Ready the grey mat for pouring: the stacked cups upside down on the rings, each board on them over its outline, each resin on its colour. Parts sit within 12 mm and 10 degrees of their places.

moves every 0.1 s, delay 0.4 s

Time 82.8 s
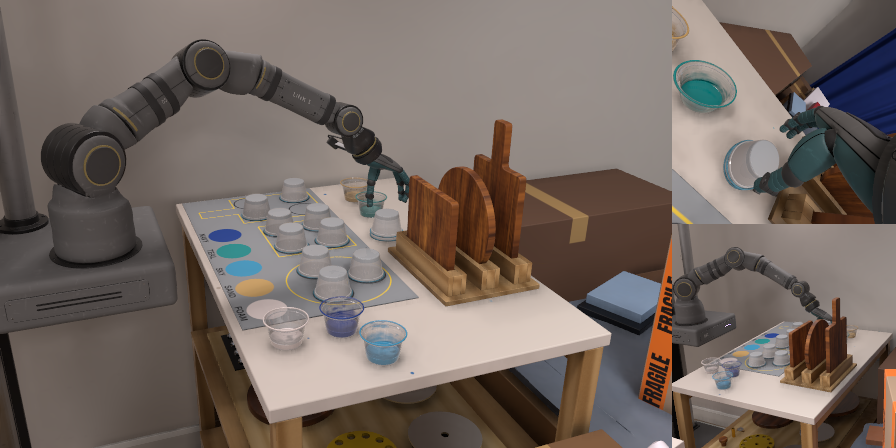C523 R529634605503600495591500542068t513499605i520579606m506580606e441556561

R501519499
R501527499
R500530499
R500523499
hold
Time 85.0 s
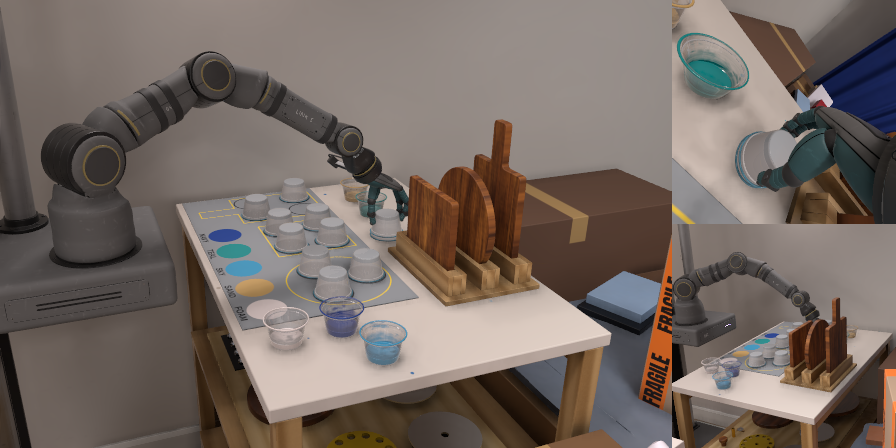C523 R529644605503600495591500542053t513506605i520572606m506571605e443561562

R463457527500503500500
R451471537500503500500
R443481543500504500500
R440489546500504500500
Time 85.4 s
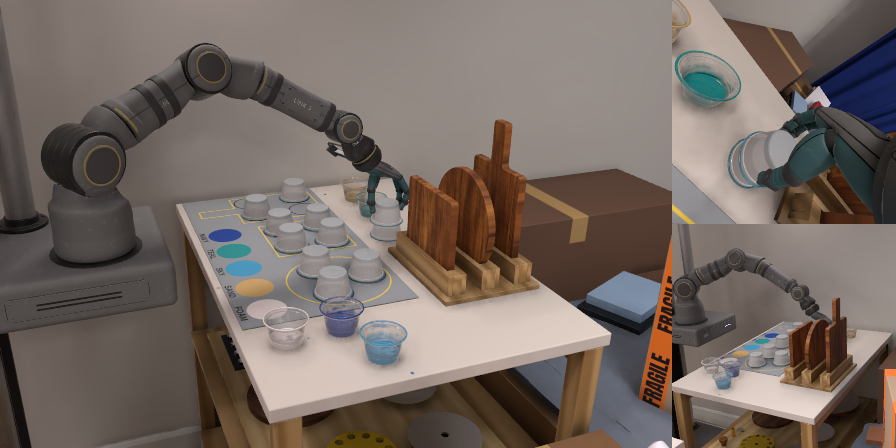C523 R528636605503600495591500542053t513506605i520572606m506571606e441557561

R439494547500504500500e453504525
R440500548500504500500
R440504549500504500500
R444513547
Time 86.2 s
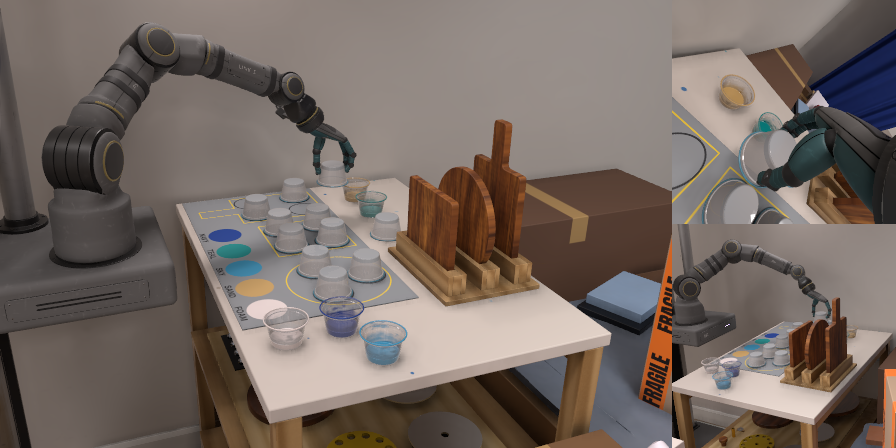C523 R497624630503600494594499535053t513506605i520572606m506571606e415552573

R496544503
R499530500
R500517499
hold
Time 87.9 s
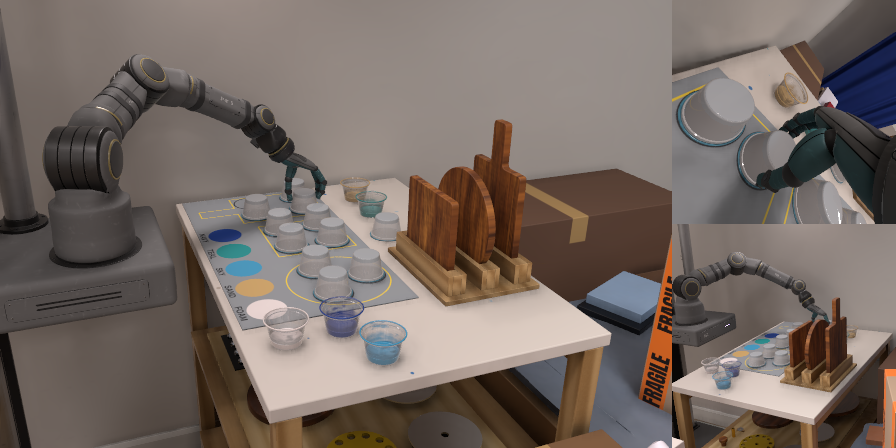C523 R482645642503600494595499532057t513504605i520574606m506573606e408567580

R540476470
R550485462500499500500
R555493457
R557498454500499500500i500500499
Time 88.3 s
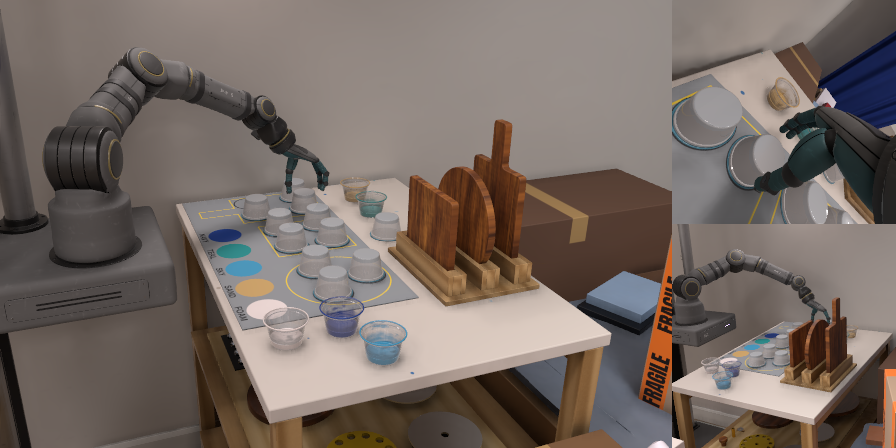C523 R484638641503600494595499532066t513500605i520578606m506580606e408563579

R558500453500499500500
R558501453500499500500
R557503452500498500500
R555504453
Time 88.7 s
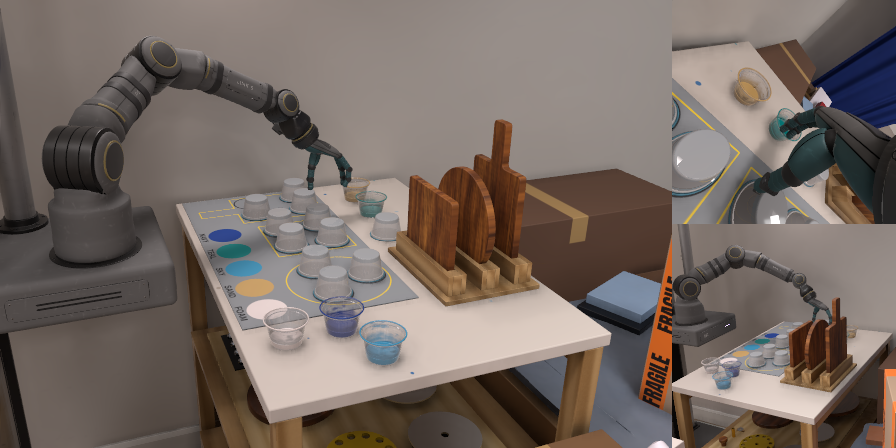C523 R498634630502600494594500533068t513499605i520580606m506580606e416557575

R549504457
R541504464
R527503476
R515501486
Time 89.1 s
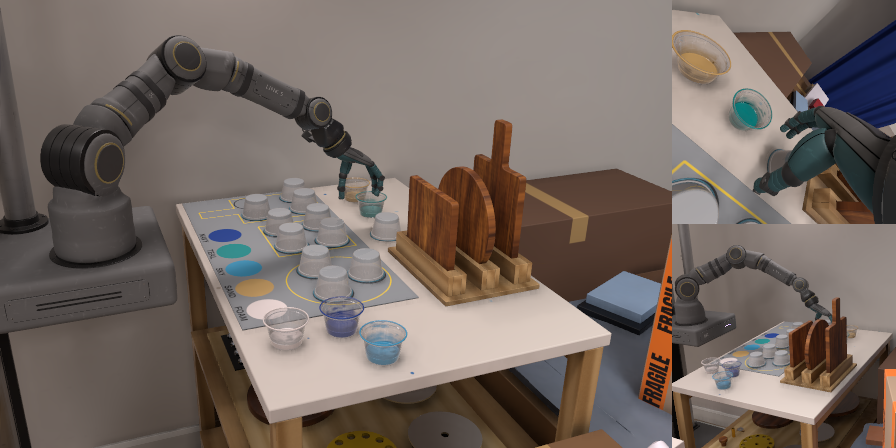C523 R516635616502600494594500535068t513499605i520579605m506580606e428556570

hold
hold
hold
hold
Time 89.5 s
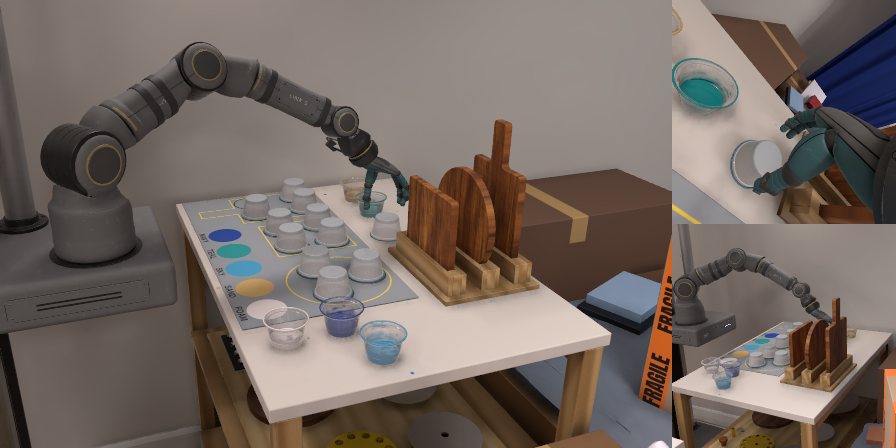C523 R528636605502600494594500535068t513499605i520579605m506580606e439558563

R501510500
R501520500
R501529500
R501531500
R500524500
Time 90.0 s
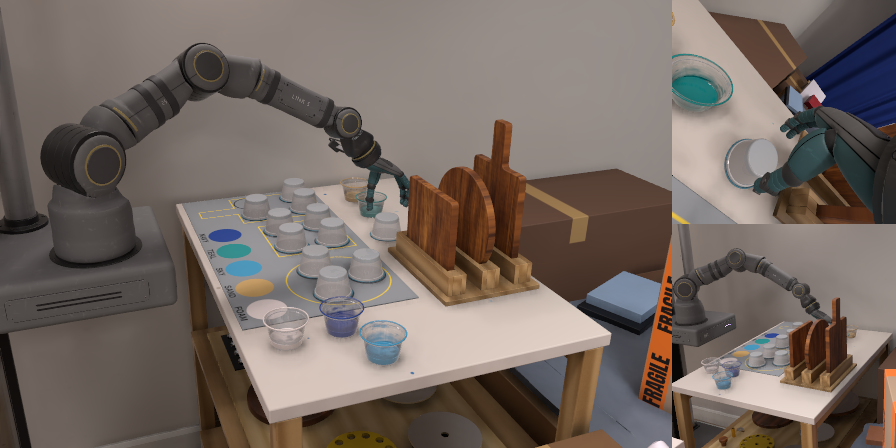C523 R529636605503600494594500535068t513499605i520579605m506580606e440558563

hold
hold
hold
R500500499
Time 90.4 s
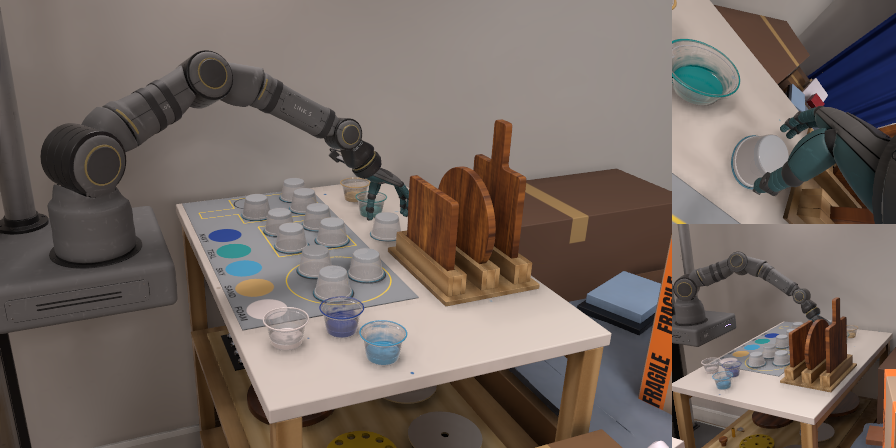C523 R529643605502600494594500535068t513499605i520579605m506580606e442562564

hold
Rt500501499i500496500m500498499
Rt500507499i500490500m500492499
Rt500511500i500493501m500489500
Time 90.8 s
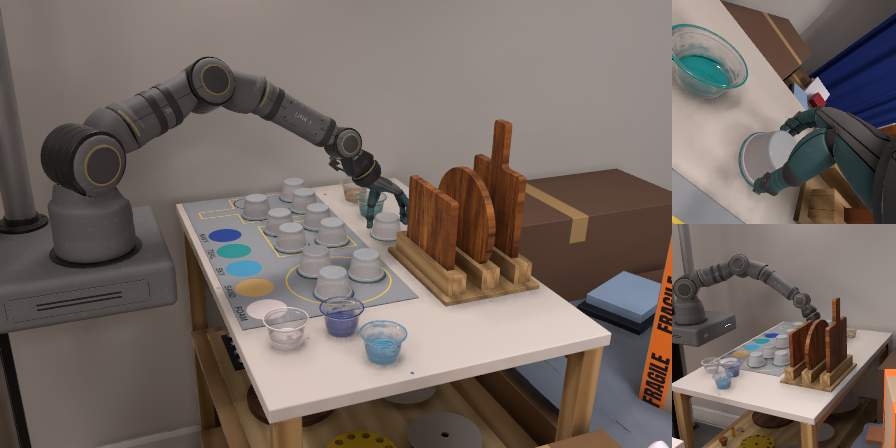C523 R529646605503600494594500535068t513499605i520579605m506580606e442564564

Rt500506500i500494500m500495500
Rt500506500i500495500m500495500
Rt500503500i500498500m500499500
Rt500507500i500498500m500497499
Rt500509500i499497500m500497499
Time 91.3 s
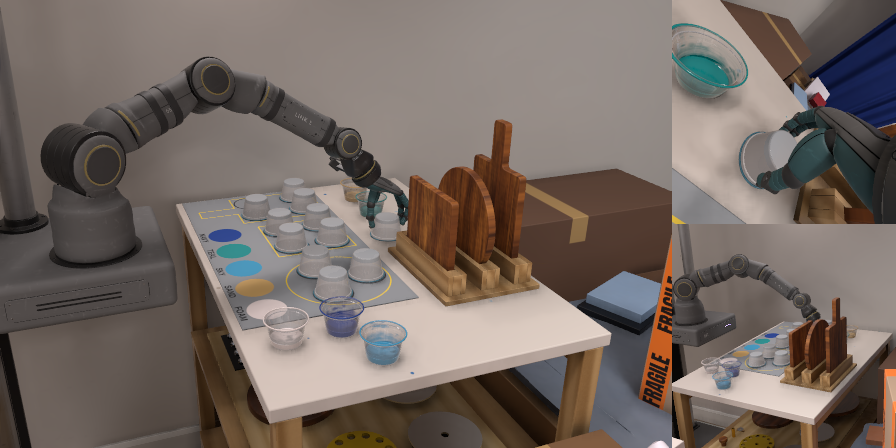C523 R529647605503600494594500535056t513504604i520572605m506573605e442564564

R500497499t500510500i499495500m500496499
R500486499m500495500
R500472500
R496456502500499500500
R490447506500498501500
R474453514500496501500
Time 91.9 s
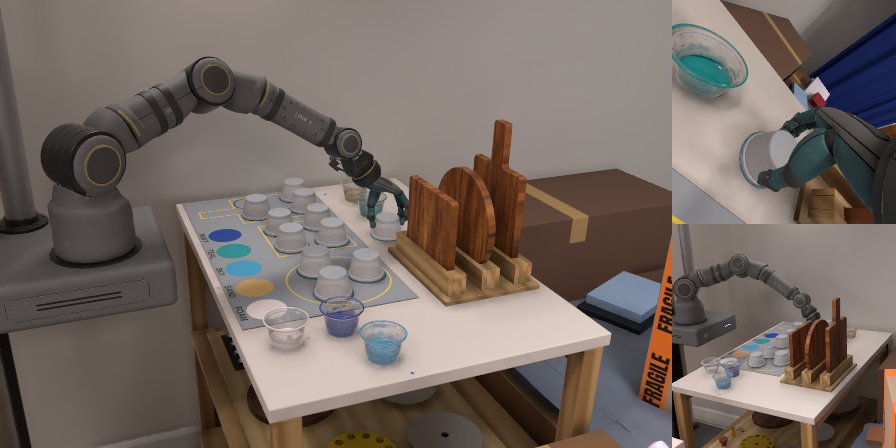C523 R529646605503600494594500535052t513507605i520571605m506572605e442564564

R458466522500494500500e467469506
R445480530500492500500
R438489535500491500500
R435493536500491500500
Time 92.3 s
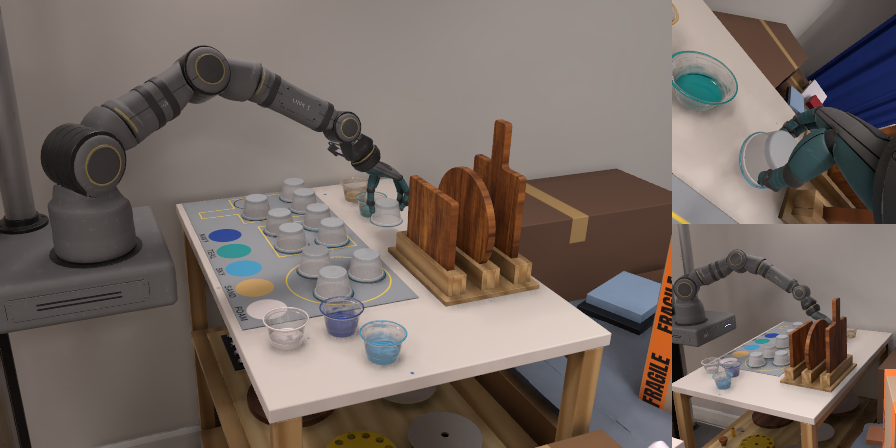C523 R528636606502600494593500536052t513507605i520571605m506571605e440558563

R434496536500491500500
R434497536500491501500
R434498536500491501500
R434500537500491501500
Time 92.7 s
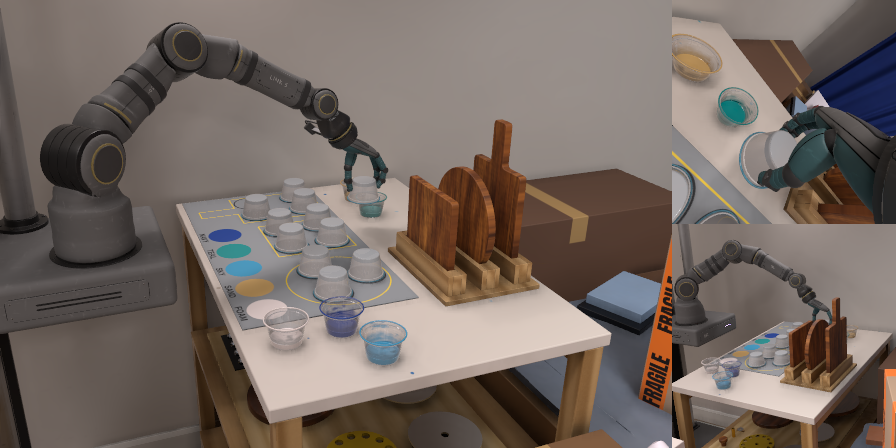C523 R514627614503600495591500543052t513507605i520571605m506571605e429549565

R434501537500491500500
R434502537500491500500
R434502537500490500500
R434503536500491501500
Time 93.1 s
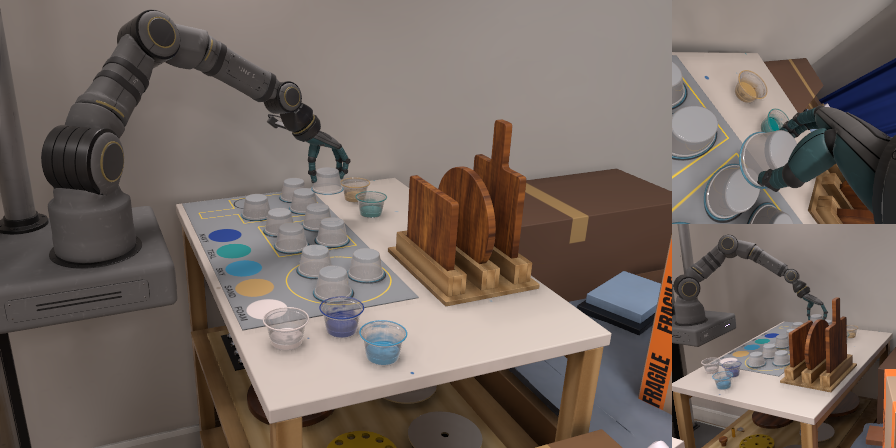C523 R493626625503600495586500551052t513507605i520571605m506571605e417544567

R435506536500491501500
R439512534500491500500
R445521531500492500500
R461535522
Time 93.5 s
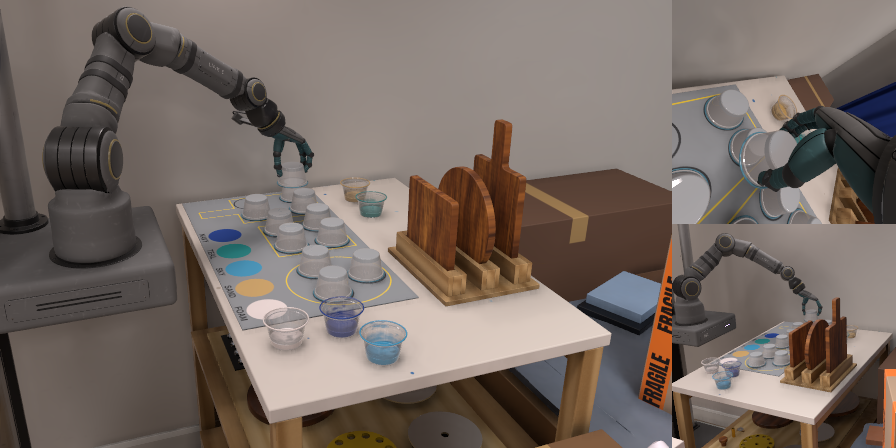C523 R473627637504600495581500559052t513507605i520571605m506571605e405544569

R476545513
R490544505
R496535501
R499522500
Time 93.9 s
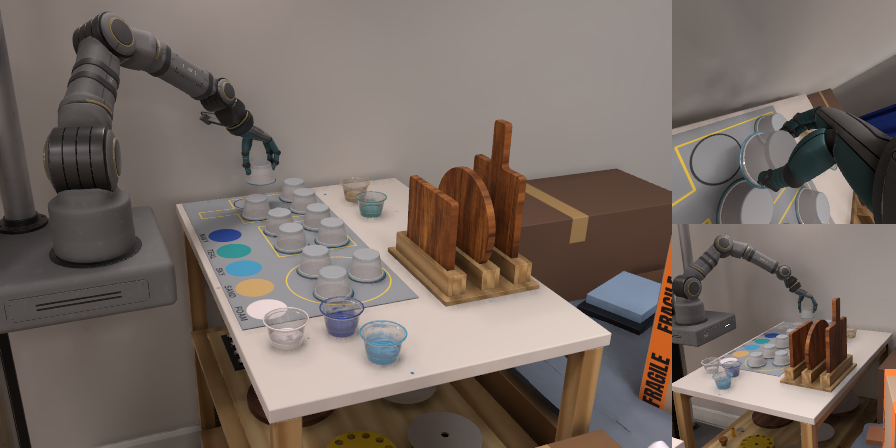C523 R454630647504600495575500567052t513507605i520571605m506571605e396547571

R500511499
hold
hold
hold
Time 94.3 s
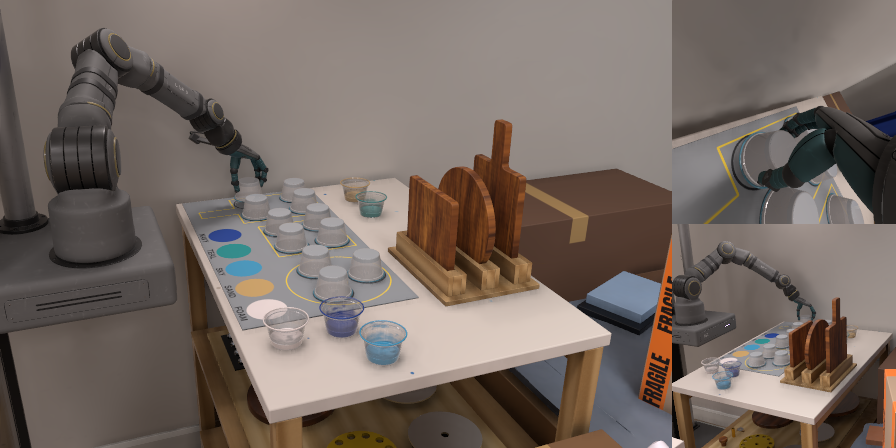C523 R448642651504600495573500568052t513507605i520571605m506571605e394555576

hold
hold
R502501499
Rt502509500m499496499
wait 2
R501500500t500507500i500497500m500497500
R501499500t500502500i500499500m500499500
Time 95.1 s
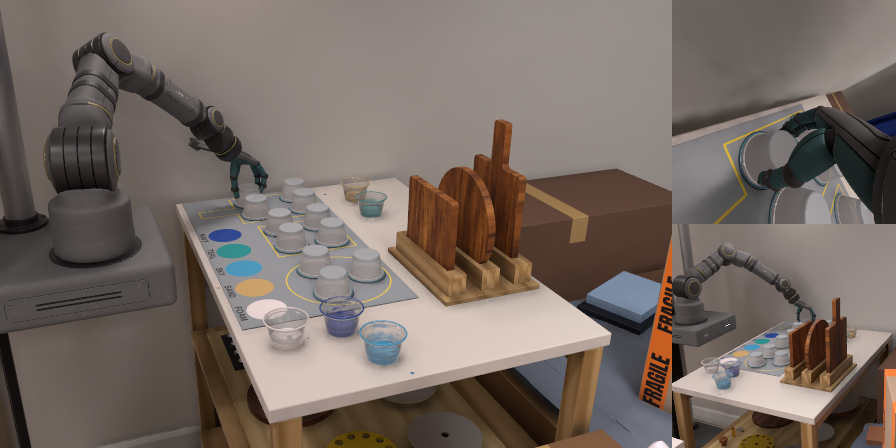C523 R447646651504600495573500568052t513507605i520571605m506571605e394556576

Rt499500500i500501500m500501500
R501498499t500499500i500501500m500501500
Rt500498500i500502500m500502500
R500495499t500497500i500503500m500503500
R501485499t500494500i500506500m500506500
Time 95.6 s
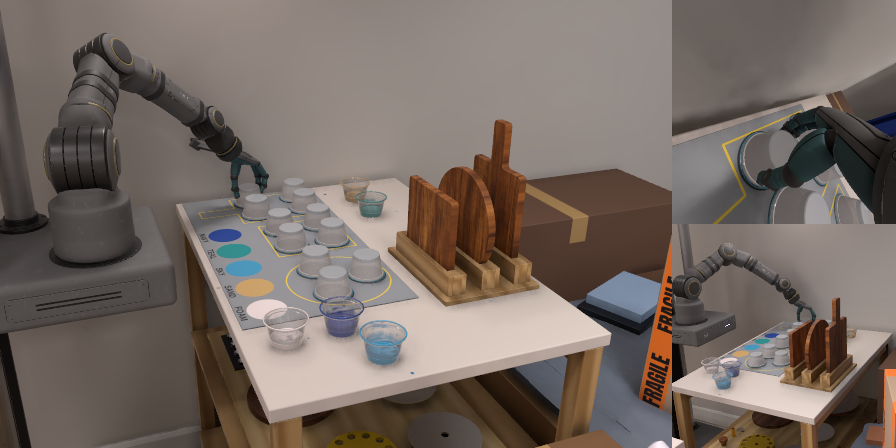C523 R448646651504600495573500568053t513506605i520572605m505571605e394556577

R503473498i500506500m500506500
R514460492501501499500
R527452484502503498500t499499500
R542453475504506497500i500501500
R553459468505508497500
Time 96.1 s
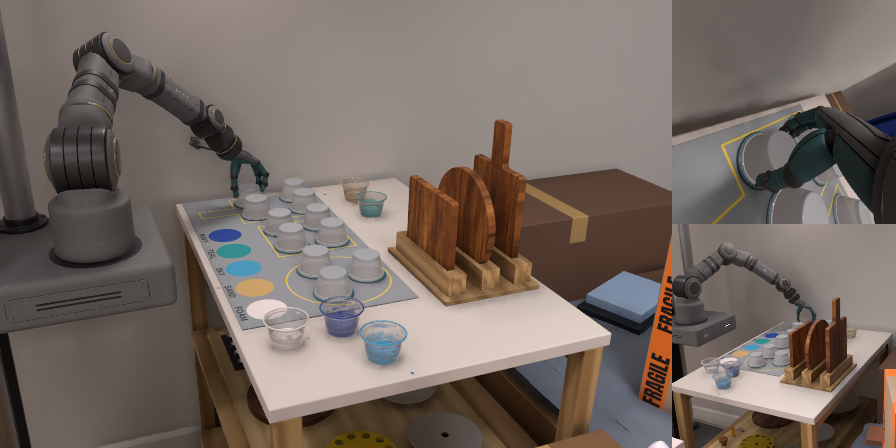C523 R448644651504600495573500568060t513503605i520575605m505575605e394555576

R560466464505509497500
R564471462505509496500
R566474462505509496500
R567477462505510495500
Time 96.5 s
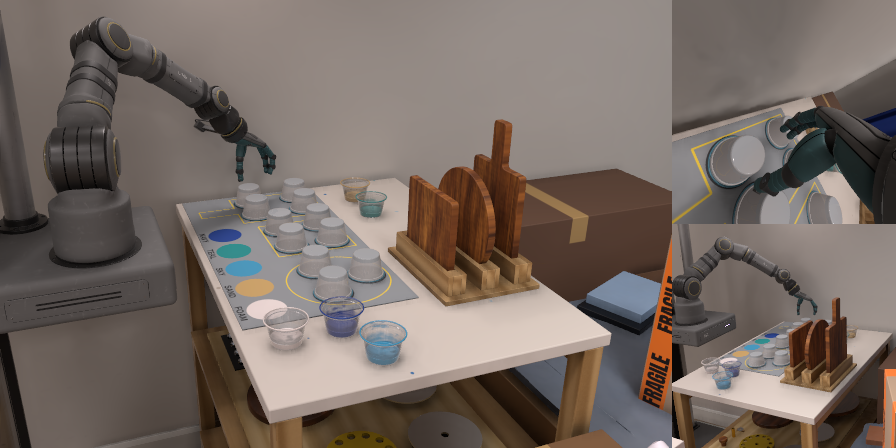C523 R454632647506600497575497567067t513499605i520579605m505579605e395547572

R568481462505510495500
R568485462505510495500
R569488462505510495500
R570491462505510494500
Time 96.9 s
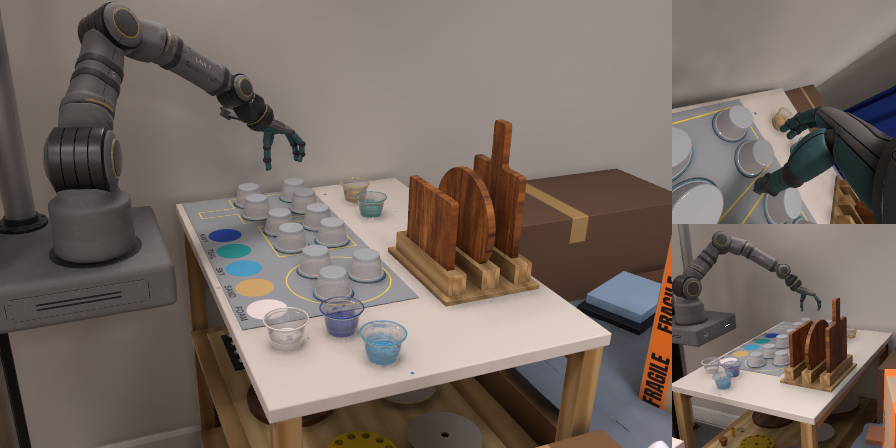C523 R473622637509600502580491559067t513499605i520580605m505579605e402541567

R570495462505510494500
R569498462504510494500
R562500466504509495500
R552501472503507495500
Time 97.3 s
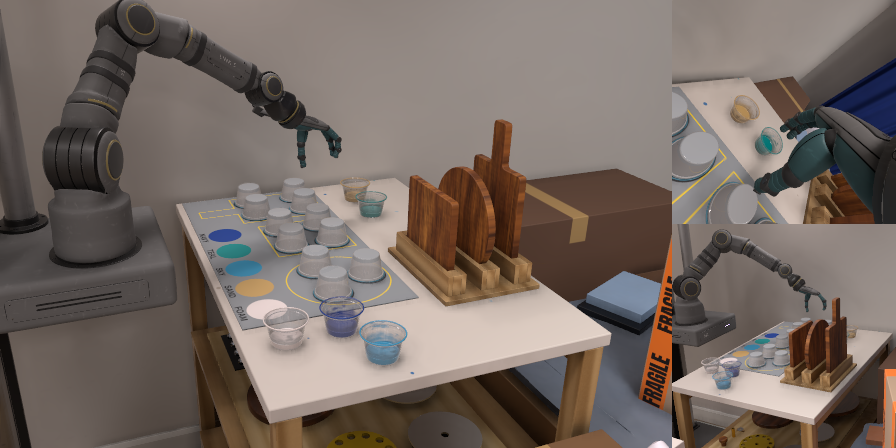C523 R494617626515599506585484549067t513499605i520580605m505579605e411539564

R535502481502505497500
hold
R508500495501501499500
hold
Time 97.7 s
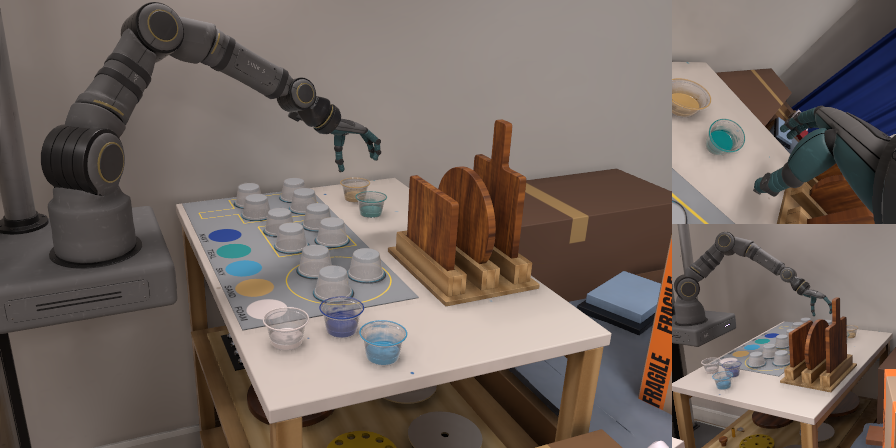C523 R515615615521597509589477539067t513499605i520580605m505579605e422541562

hold
hold
hold
R500495499e499496502
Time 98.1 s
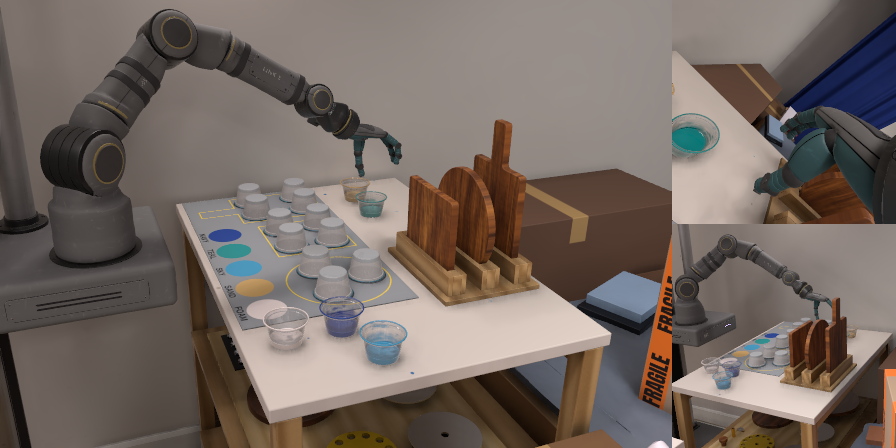C523 R524616611524597509590474535067t513499605i520580605m505579605e427544561

R500486499e499488502
R500477499e499479501
R500470500e499473500
R500469500e500471500
R500472500e501472501
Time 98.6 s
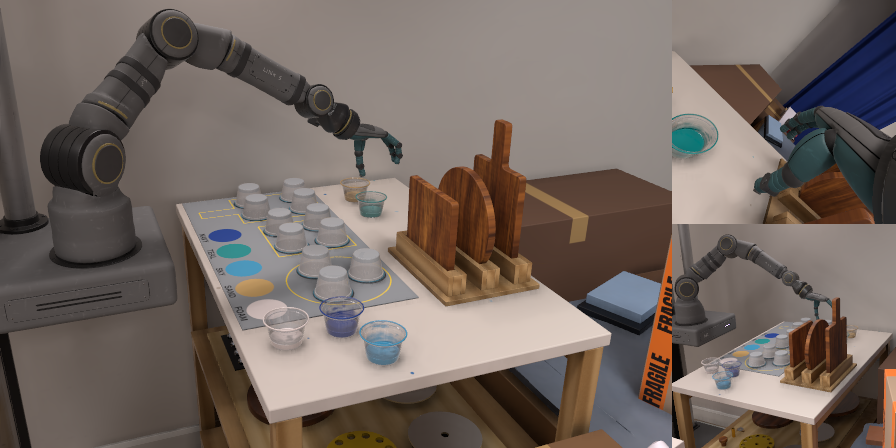C523 R524616611525596510590473535067t513499605i520580605m505579605e427543561

R500481499e501479501
hold
hold
hold
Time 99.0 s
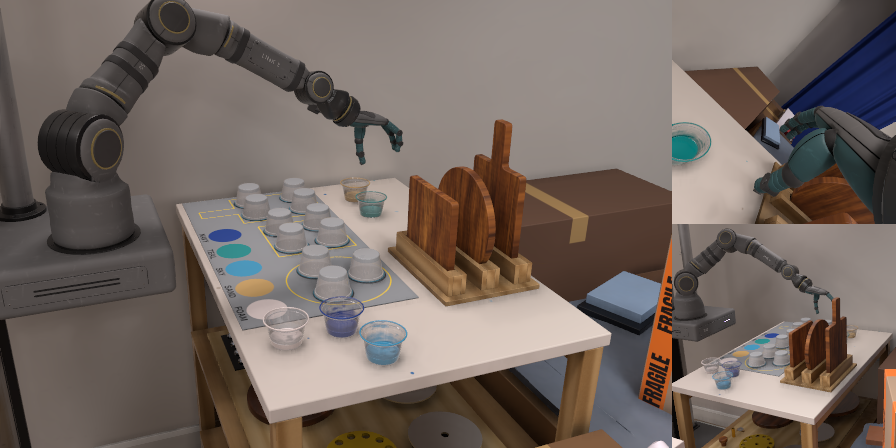C523 R524608611525596510590473535067t513499605i520580605m505579605e427536561

hold
hold
B500496500
B500486500
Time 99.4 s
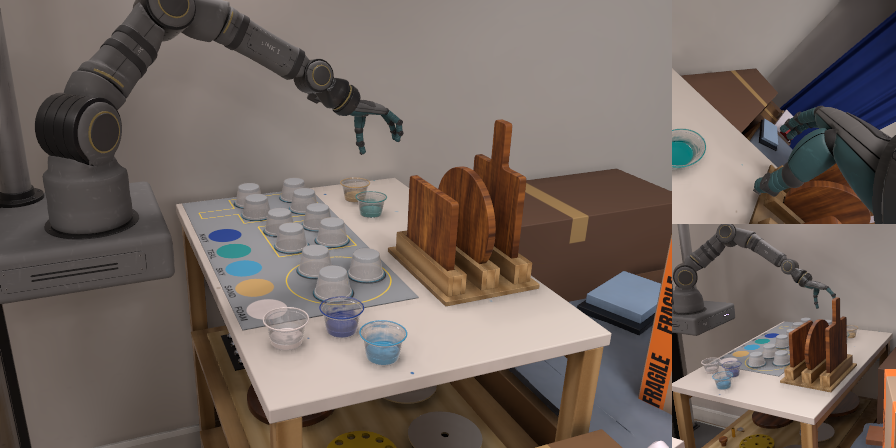C523 R524603611525596510590473535067t513499605i520580605m505579605e427531562

R501499498 B500473500
B501461500
B501451499
B501443499
B500437499
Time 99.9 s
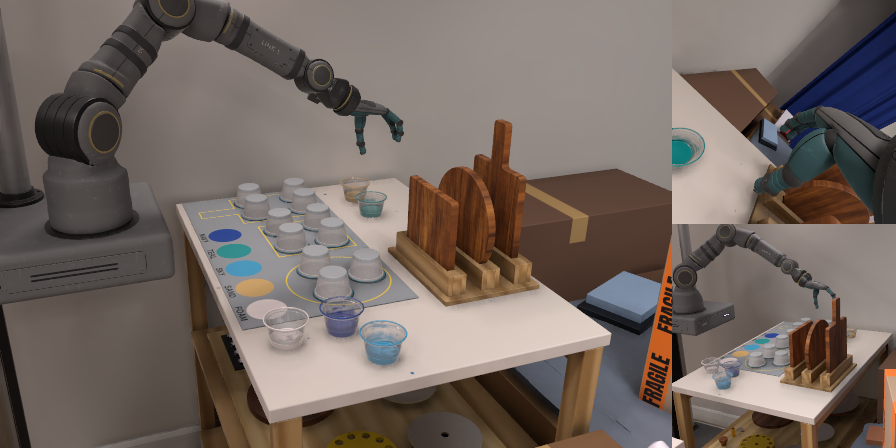C523 R524603609525596510590473535067t513499605i520580605m505579605e428531560

B501434500
B501434500
B501437500
B500442499
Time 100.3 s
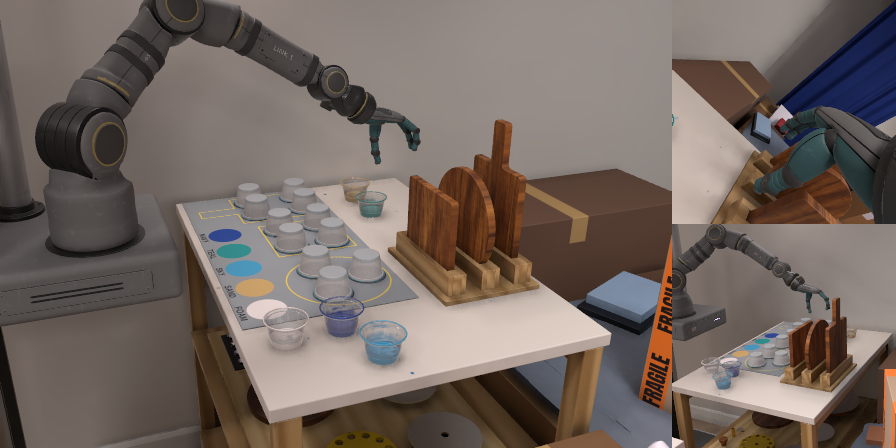C523 R532603590525596510590473535067t513499605i520580605m505579605e436531541

B500449499
B501458500
B501469500
B500482500
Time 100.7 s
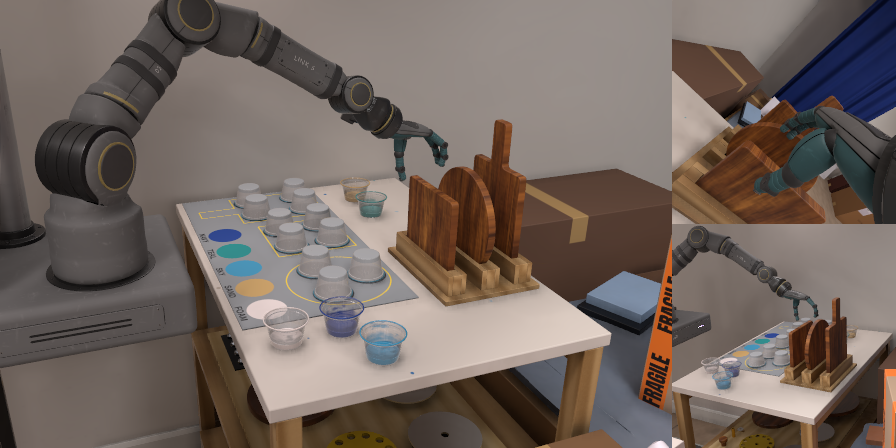C523 R543603564525596510590473535067t513499605i520580605m505579605e446531516

hold
hold
hold
hold
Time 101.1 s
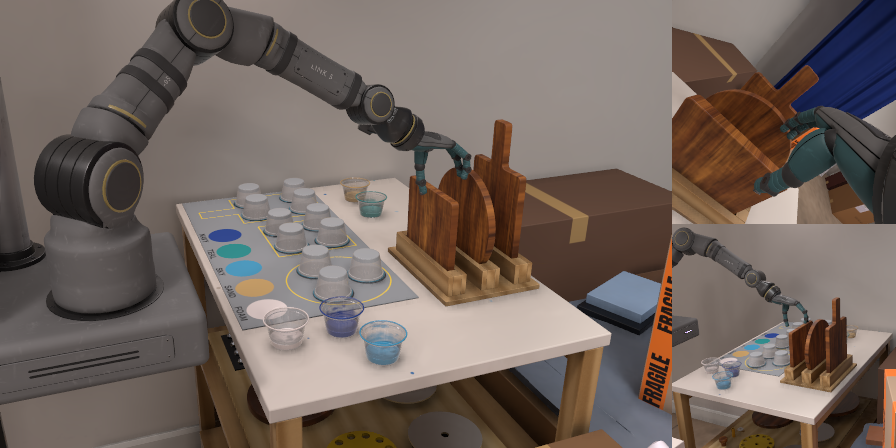C523 R550603547525596510590473535067t513499605i520580605m505579605e453531499

hold
R496499512t500504500i500496500m500495500
R491501524t500509500i500490500m500490500
R489510529t500511500i500489500m500488500
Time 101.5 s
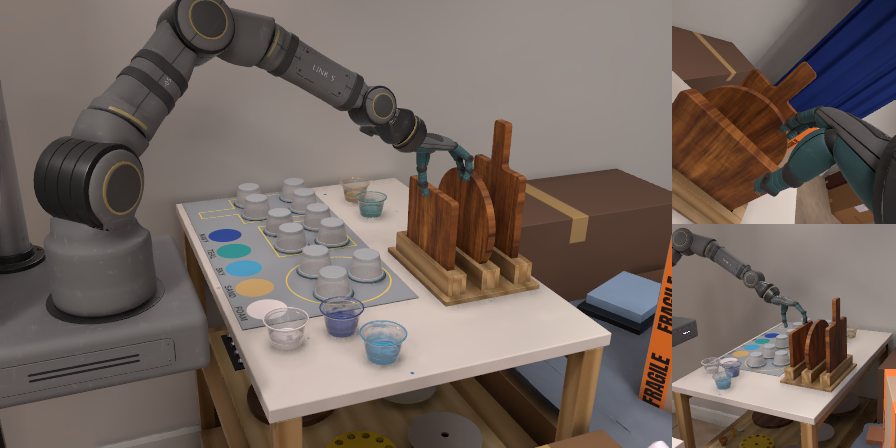C523 R550603546525596510590473535067t513499605i520580605m505579605e453531497

R490522526500501500500t500511500i500489500m500490500
R494533516t500503500i500496500m500495500
R497538509t500503500i500496500m500497500
R499530503t500499500i500499500m501500500
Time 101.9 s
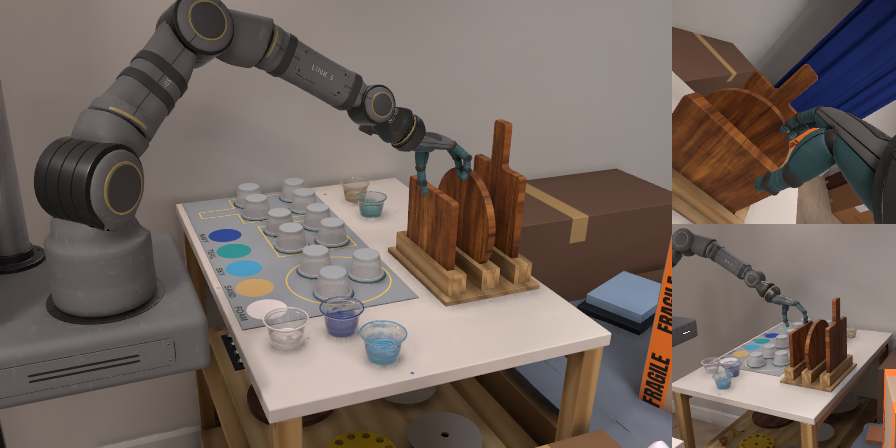C523 R550603547525596510590473535064t513501605i520578605m505577605e452532499

R500518500t500503500i500497500m500498500
Rt500501500i500499500m500499500
Rt500502500i500498500
Rt500506499i500497499m500497499
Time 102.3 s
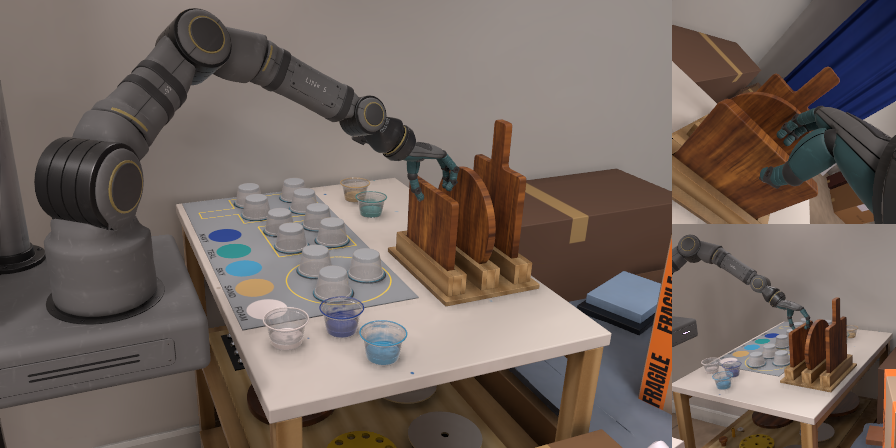C523 R547611555525596509590474534043t513511605i520567606m505566605e450539505

R500500499t500502500i500500499m501500500
Ri500501500m500501500
hold
Rm500501500
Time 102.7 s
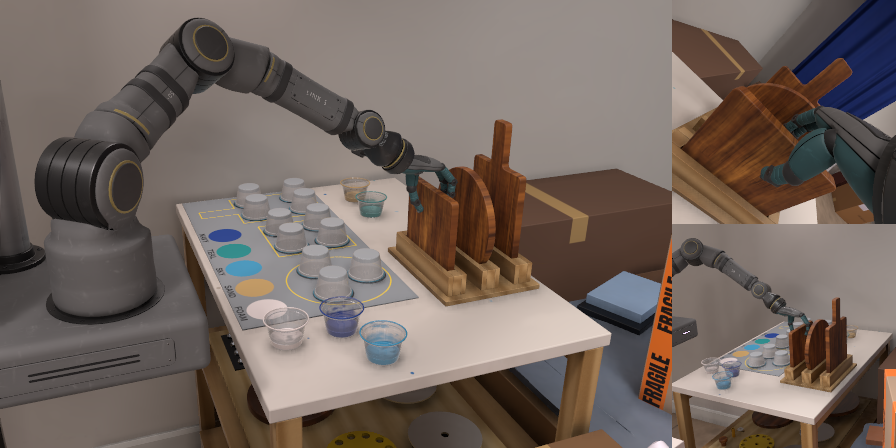C523 R546616555525596510590474534040t513512605i520565606m505565605e451542506

R500499500
hold
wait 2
Rt500503500i500497500m500498500
Rt500506500i500495500m500495500
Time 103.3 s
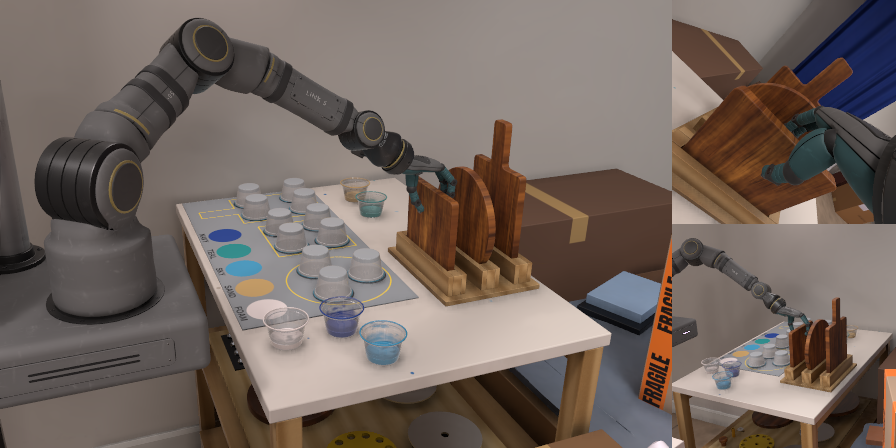C523 R546616555525596510590474534038t513514605i520565605m505565605e451542506

Ri500495500
Rt500505500i500495500m500495500
Rt500505500i500495500m500495500
Rt500505500i500495500m500495500
Rt500505500i500495500m500495500
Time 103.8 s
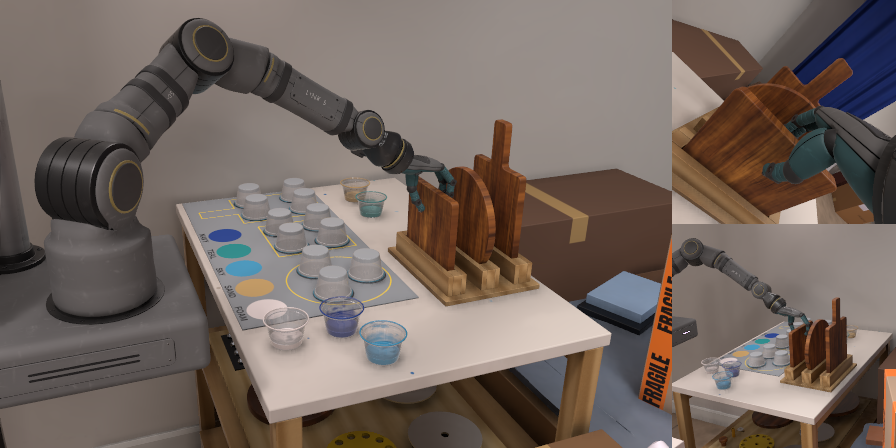C523 R546616556525596510590474534032t513517605i520561605m506562605e451542506

Rt500505500i500495500m500495500
Rt500505500i500495500m500495500
Rt500506500i500495500m500495500
Rt500501500i500499500m500497500
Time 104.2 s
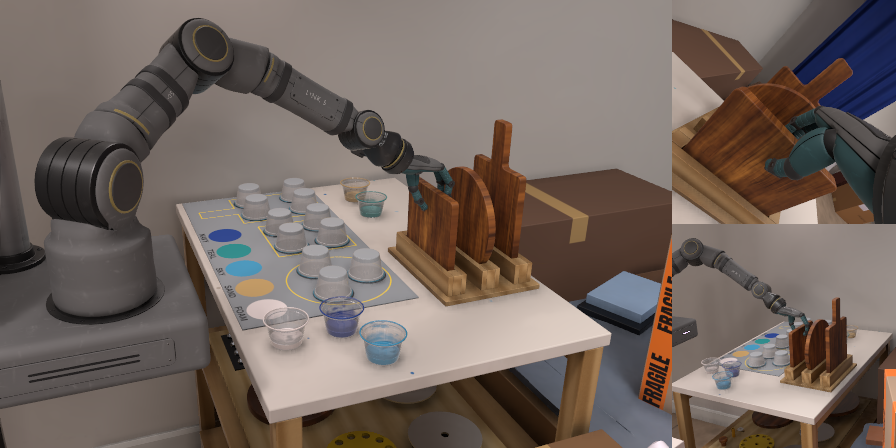C523 R546616556525596510590474534020t513523605i520556605m505556605e451542506

Rt501512496i499494498m500495498
R500500499t502523490i498489496m499491495
Rt504531484i497485493m499487492
R500497499
R500486499t504529486i497484493m499485493
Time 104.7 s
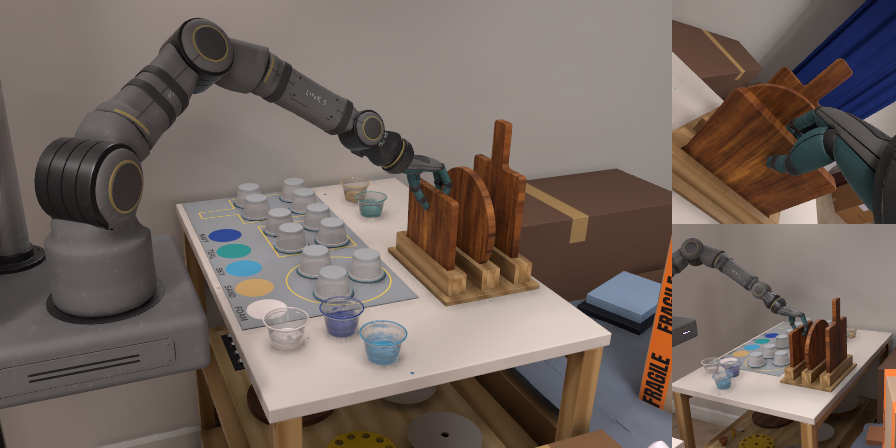C523 R546616556525596510590474534013t513526605i520552606m506552606e451542506

R500472499
R499460498500498500500
R496454497499495502500
R490462495498488505500
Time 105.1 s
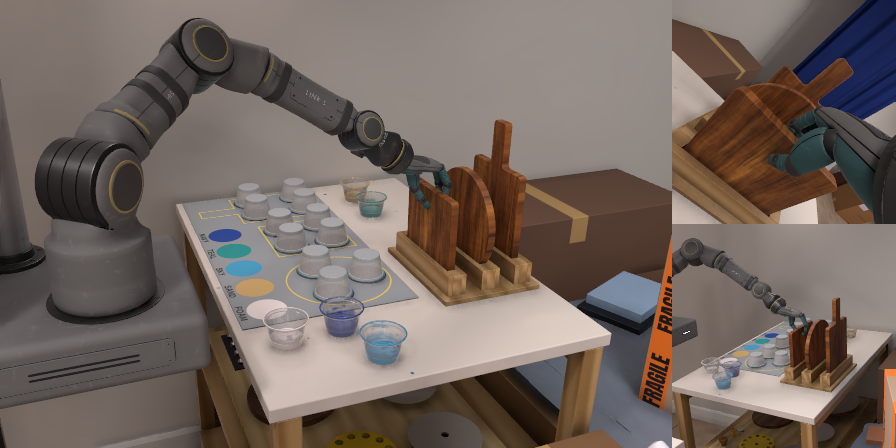C523 R546616556524597509590474534009t513529604i519551605m506551605e451542506

R484473494496481508500
R479481494494474510500
R476483494493470511500
R474483494492468511500
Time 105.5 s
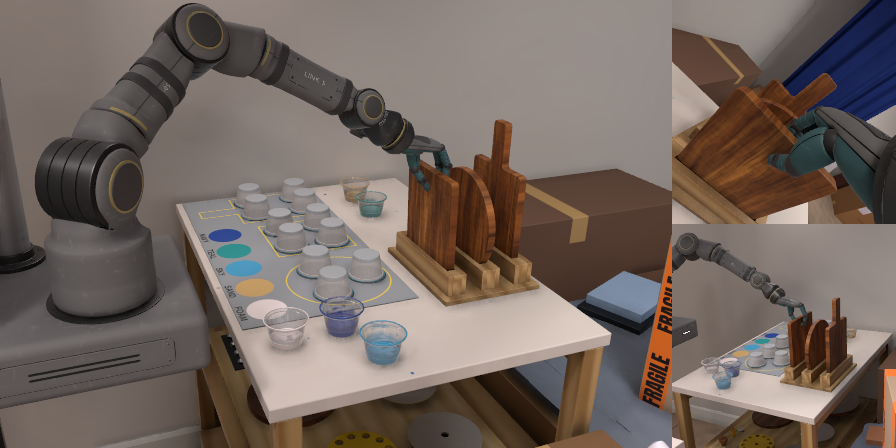C523 R545605555523597510589475537009t513529604i519551605m506551605e450536503

R473483495491467510500
R471484495491467510500
R469486496490467509500
R465488497489467509500
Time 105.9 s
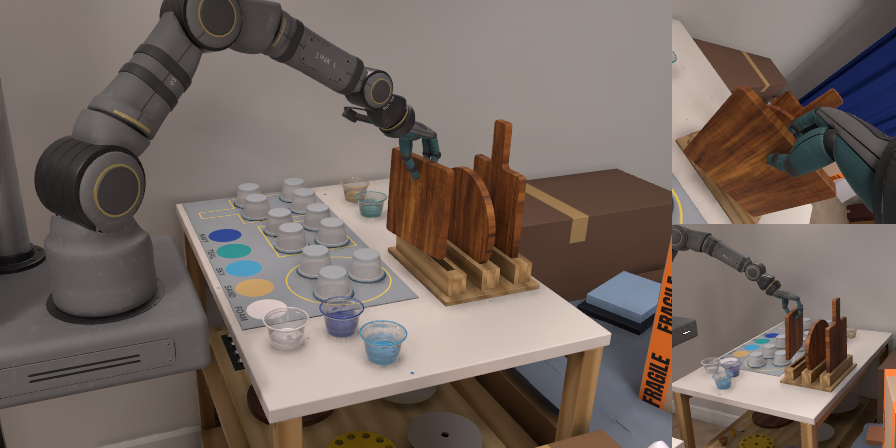C523 R539600553511599507579487560009t514528604i519551605m506550605e456527490

R461490499489467508500t502530486
R455494502488467507500
R450496504488467505500
R447499507487467504500
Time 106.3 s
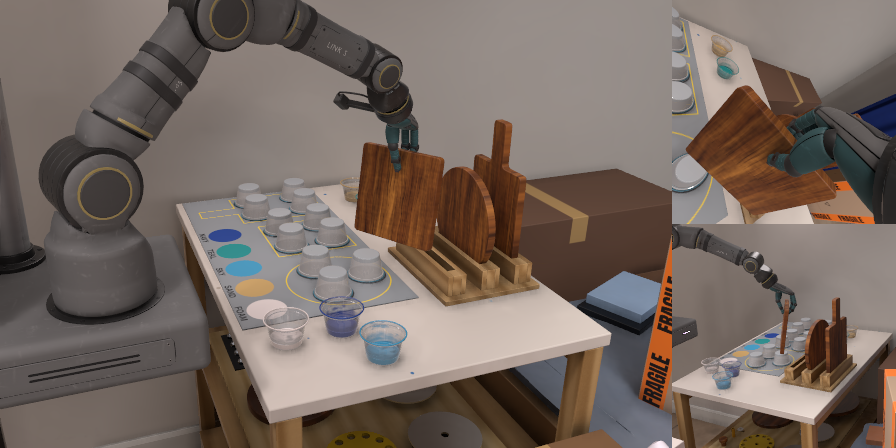C523 R530596552500600498555501584009t514528604i519551605m506550605e462524480

R445501508487467503500
R447502510487467502500
R448503510486467501500
R452504511485468500500
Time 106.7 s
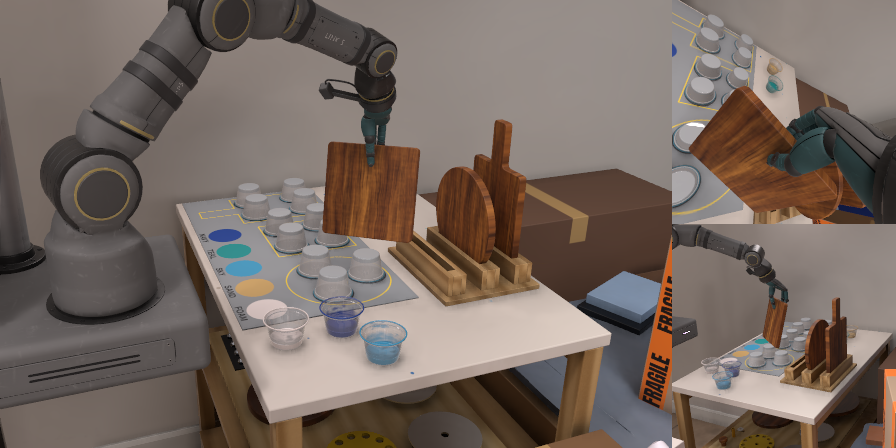C523 R518594552497599487527514595009t513528605i518551605m506550605e462523478

R454505513485469498500
R457506514485469497500
R459508515485469495500
R462509515485469494500t501530485i499485494
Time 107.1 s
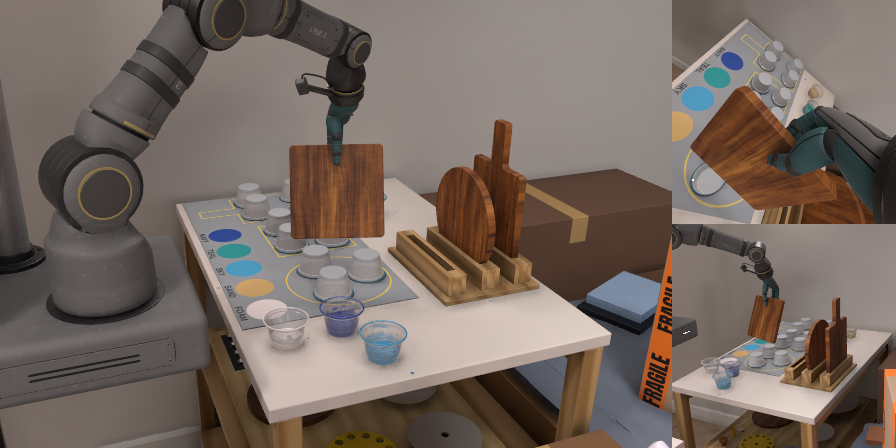C523 R500595554503596471488529595009t513528605i518550605m506550605e460523481

R464511516485469492500
R467511517485470490500
R469513518485470489500i498487495
R472514519486470487500
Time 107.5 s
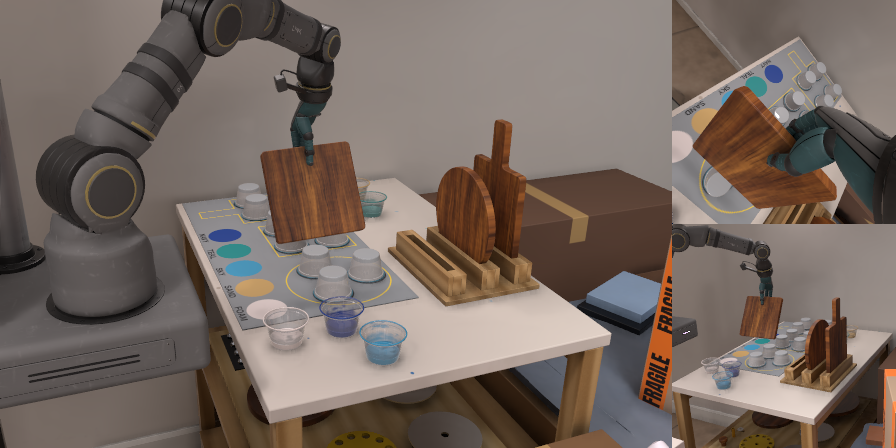C523 R488597558516590461463543582009t513528605i518550605m506550604e458526488

R475516519487471486500
R479517520488471484500
R481518520489471483500
R484519521490471482500
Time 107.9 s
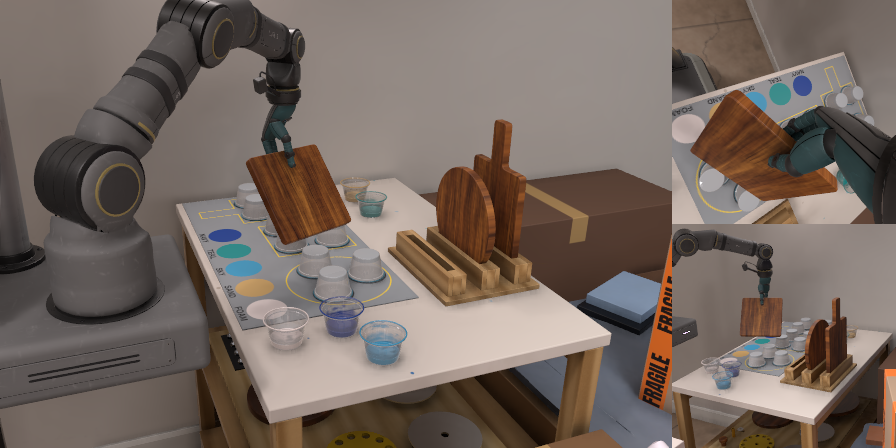C523 R478601563538581456444559559009t512528605i520549605m506550605e453531497

R487520522492472481500
R490521523493472480500t505530485i497488496
R493523524494472479500
R496524524495472478500
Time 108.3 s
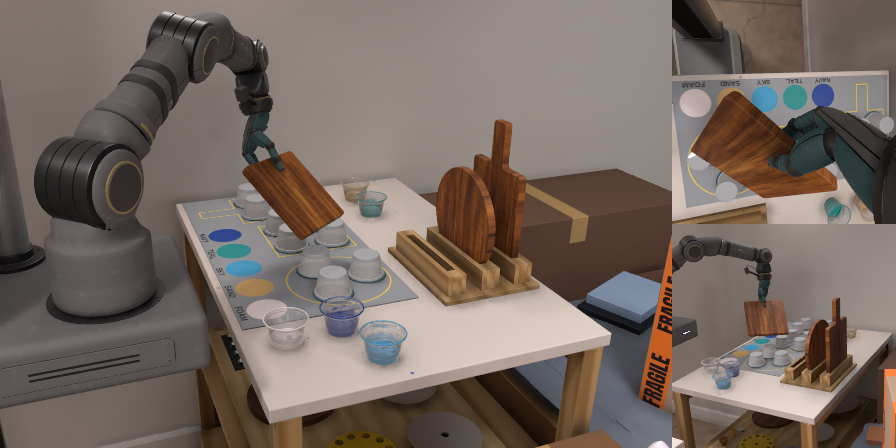C523 R471607570566565463441576528009t511528605i521549605m506550605e446539506

R499525525497473477500
R501526525499473477500
R503527525501473477500
R504527525502473477500
